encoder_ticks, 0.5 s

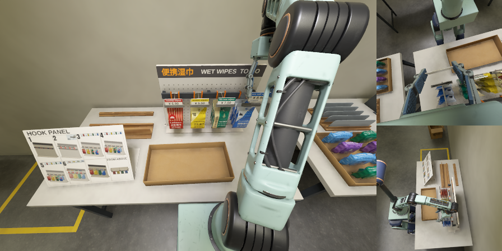R joints 16 32 0 63 -9 114 -18, 438 -156 403, -50 1 -87, -1 100 1, 77. Torso joints 320. Base. Camera -2 134 713, 66 -1 -75, -2 -100 0
2234,2412,2053,2765,1951,3345,1842,77,320,0,0,2048

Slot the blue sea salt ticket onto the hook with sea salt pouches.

2232,2465,2053,2724,1952,3333,1846,75,320,0,0,2048
